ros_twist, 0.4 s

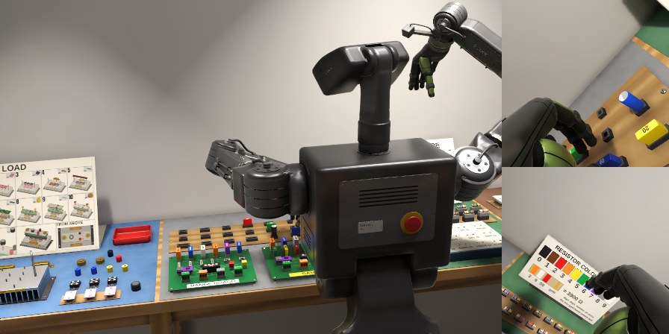R 424 -285 469, 0 0 -100, 100 0 0, 96, tips 15 -12 123, 21 106 124, 4 106 125, -13 107 122, -28 104 102. L 540 54 57, 21 25 -94, -97 -5 -23, 17, tips 15 -31 124, 24 -63 125, 6 -63 125, -10 -40 66, -22 -39 58. Base. Camera -997 371 753, 94 -11 -31, -13 -99 -5

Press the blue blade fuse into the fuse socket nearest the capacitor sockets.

right_twist: {linear: {x: 0.000, y: 0.001, z: 0.000}, angular: {x: 0.00, y: 0.00, z: 0.00}}
right_gripper: {position: 0.096}
right_thumb: {thumb_x: 0.000, thumb_y: 0.000, thumb_z: 0.000}
right_index: {index_x: 0.000, index_y: 0.000, index_z: 0.000}
right_middle: {middle_x: 0.000, middle_y: 0.000, middle_z: 0.000}
right_ring: {ring_x: 0.000, ring_y: 0.000, ring_z: 0.000}
right_little: {little_x: 0.000, little_y: 0.000, little_z: 0.000}
left_twist: {linear: {x: 0.002, y: 0.004, z: 0.001}, angular: {x: -0.48, y: 0.35, z: -0.17}}
left_gripper: {position: 0.017}
left_thumb: {thumb_x: 0.000, thumb_y: 0.000, thumb_z: 0.000}
left_index: {index_x: 0.000, index_y: 0.000, index_z: 0.000}
left_middle: {middle_x: 0.000, middle_y: 0.000, middle_z: 0.000}
left_ring: {ring_x: 0.000, ring_y: 0.000, ring_z: 0.000}
left_little: {little_x: -0.001, little_y: 0.000, little_z: 0.004}
cmd_vel: {linear: {x: 0.000, y: 0.000}, angular: {z: 0.000}}
